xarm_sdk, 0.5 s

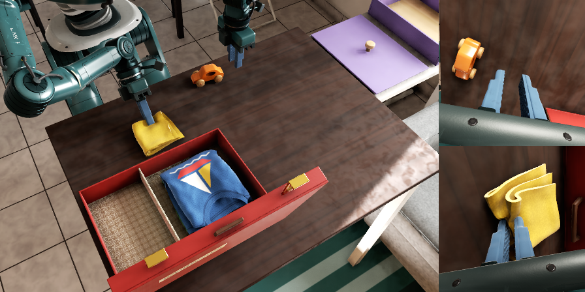R 335 -25 23, 62 -2 -79, 79 -2 62, 9. L 367 247 139, 0 0 -100, 100 -2 0, 22. Base. Camera 1069 -270 924, -49 33 -81, 55 83 0
right.set_servo_cartesian([334.7, -24.9, 23.3, 141.9, 0.4, 88.5])
right.set_gripper_position(70)
left.set_servo_cartesian([366.6, 247.0, 138.8, 179.9, -0.2, 88.6])
left.set_gripper_position(169)
base.move(0.0, 0.0, 0.0)

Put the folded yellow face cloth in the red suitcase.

right.set_servo_cartesian([339.3, -25.3, 45.0, 142.1, 0.3, 88.5])
right.set_gripper_position(36)
left.set_servo_cartesian([366.5, 246.8, 138.6, 179.9, -0.2, 88.6])
base.move(-0.1, -0.2, 0.0)
